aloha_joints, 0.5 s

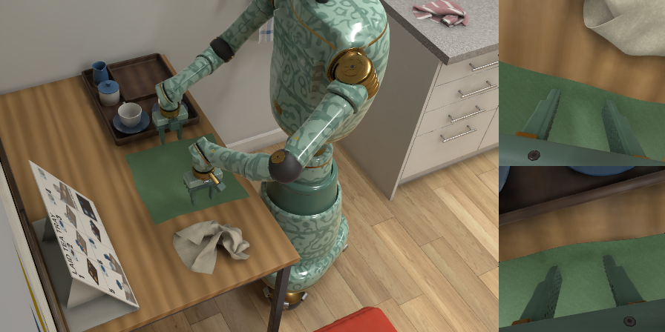R joints 35 17 -41 82 70 -117 -18, 465 -156 802, 0 0 -100, -100 -5 0, 50. L joints 67 27 -97 84 89 -81 -1, 456 135 803, 1 0 -100, 100 6 1, 50. Torso joints 384. Base. Camera 892 1309 2301, -31 -61 -73, -92 39 6
[1.175, 0.473, -1.691, 1.459, 1.553, -1.413, -0.018, 0.46, 0.605, 0.290, -0.718, 1.423, 1.220, -2.034, -0.318, 0.45, 0.384, 0.000, 0.000, 0.000]

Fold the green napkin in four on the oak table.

[1.109, 0.391, -1.685, 1.297, 1.510, -1.343, -0.101, 0.46, 0.615, 0.246, -0.753, 1.269, 1.109, -1.860, -0.442, 0.45, 0.384, 0.000, 0.000, 0.000]
